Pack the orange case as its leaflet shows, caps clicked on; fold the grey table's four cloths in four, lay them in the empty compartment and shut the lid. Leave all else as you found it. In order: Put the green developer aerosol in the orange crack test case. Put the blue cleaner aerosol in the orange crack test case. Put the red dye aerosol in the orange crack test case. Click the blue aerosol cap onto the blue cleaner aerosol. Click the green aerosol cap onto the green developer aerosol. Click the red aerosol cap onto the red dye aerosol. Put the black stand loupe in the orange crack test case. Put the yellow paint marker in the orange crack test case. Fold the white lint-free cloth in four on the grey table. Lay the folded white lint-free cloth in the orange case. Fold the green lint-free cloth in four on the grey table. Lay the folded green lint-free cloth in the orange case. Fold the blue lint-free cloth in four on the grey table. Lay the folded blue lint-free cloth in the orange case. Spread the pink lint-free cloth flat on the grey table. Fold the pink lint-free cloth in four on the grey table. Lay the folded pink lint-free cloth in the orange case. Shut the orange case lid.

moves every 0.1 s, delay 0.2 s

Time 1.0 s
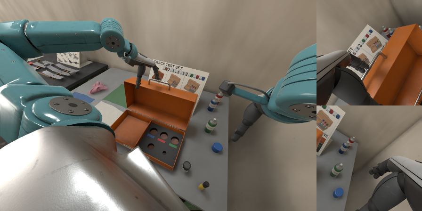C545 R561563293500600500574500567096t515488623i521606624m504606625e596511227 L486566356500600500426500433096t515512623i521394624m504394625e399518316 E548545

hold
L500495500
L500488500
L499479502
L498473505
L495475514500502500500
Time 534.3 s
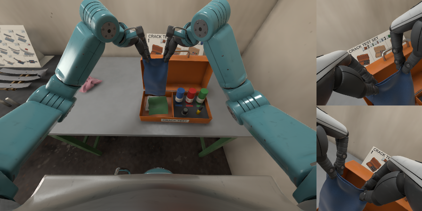C554 R507561359465593509489486598000t515537625i520549625m503548626e570569298 L487561359536593509490514401000t515461626i521449626m505451627e418564298 E500554

R502500507 L501502507
R502501508 L501502508
R501501509 L500502509
R502503508 L501503508
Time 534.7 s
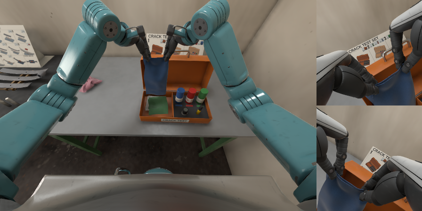C554 R507561362465593509489487598000t515537625i520549625m503547626e571567299 L487562361536593509490514401000t515461626i521449626m505451627e418564298 E500554

R502504506501500501500 L501505507
R502508502 L501508503
R502510497 L501511498501500500500
R501512493501500500500 L501512494
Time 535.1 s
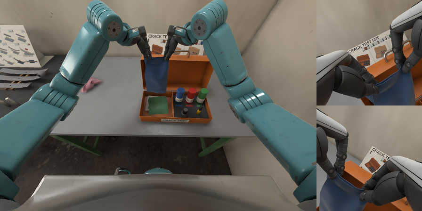C554 R508563365464593509489486598000t514537625i520549625m503547626e571567299 L487563364536593509490514402000t515461626i521450626m505451627e420563299 E500554

R501511491 L501512492501500500500
R501512490 L500512492501500500500
R501513490501500500500 L500513491501500500500
R501514489 L500513490501500500500
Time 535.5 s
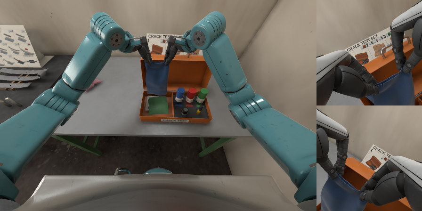C554 R508567362464593511489485598000t514537625i520549625m503548626e573571296 L488568362536593511490515402000t515461626i521450626m505451627e419567297 E500554

R500515488 L499514488
R501514489501500500500 L499515487501500500500
R501513489 L500514488
R501515488500500499500 L500515488
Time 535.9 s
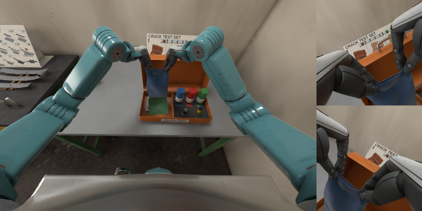C554 R508573357464592512489483598000t514537625i520549625m503547626e575576293 L488574358536593512490517402000t515461626i521449626m505451627e417572293 E500554

R501513488501500499500 L499514489501500500500
R501514488501500500500 L499514489
R501514488 L499514488501500501500
R500514488501500500500 L499515488
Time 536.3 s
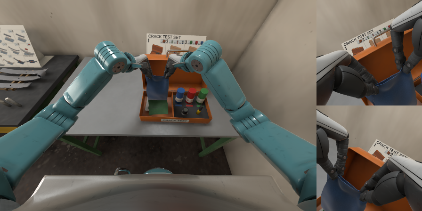C554 R508579352464592514489482598000t514537625i520548625m503547626e577581288 L488580352536592514490518402000t515461626i521450626m505451627e414577289 E500554

R500514488 L499515488501500500500
R501514487 L499515487
R501514487 L499515486
R501514487501500500500 L499515487
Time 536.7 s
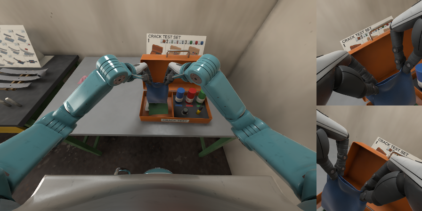C554 R508585347464592515490480598000t514537625i520548625m503547626e579586283 L488586347536592515490520402000t515461626i521450626m505451627e412581285 E500554

R501514488 L499515487501500500500
R501515487 L499515487
R501515487 L499515487e493505489
R500514487501500500500 L499515487
